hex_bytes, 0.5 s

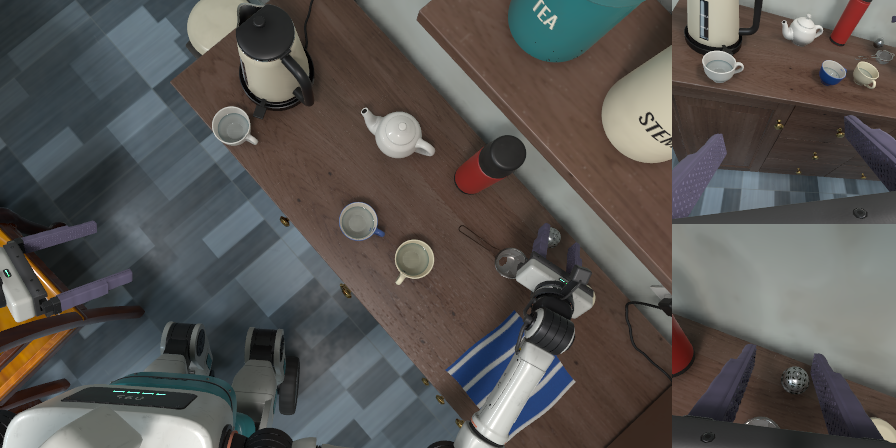R 456 977 62, 40 67 62, 83 2 -56, 60. L -407 865 34, 70 62 36, 66 -38 -64, 128. Camera 1962, 0 100 10, 100 0 0

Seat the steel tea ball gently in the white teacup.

80291DA5E6B17A48F787F800800800800800800000
